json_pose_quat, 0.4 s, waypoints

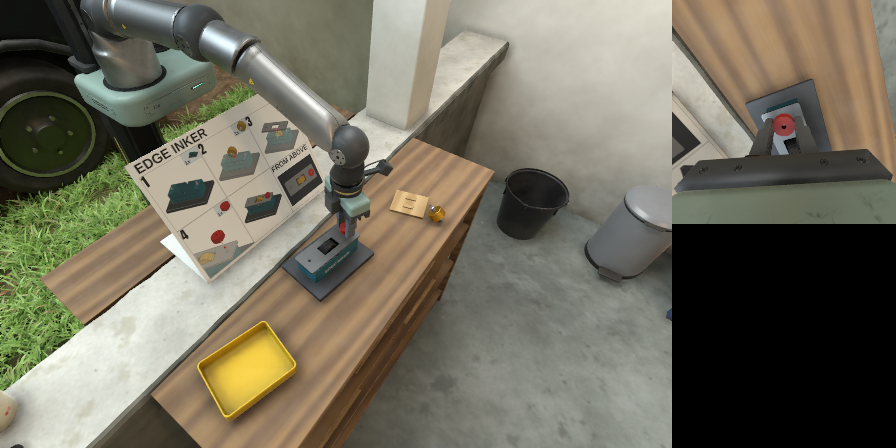R 760 2 82, 0 0 -100, 92 -39 0, 28. Base. Camera 1079 -460 732, -40 53 -75, 80 60 0
{"arm": {"position": [0.760, 0.002, 0.082], "rotation": [0.002, 0.833, 0.554, 0.000], "gripper": 0.028}, "base": [0.000, 0.000, 0.000]}

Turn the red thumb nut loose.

{"arm": {"position": [0.760, 0.004, 0.084], "rotation": [0.001, 0.511, 0.859, 0.000], "gripper": 0.000}}
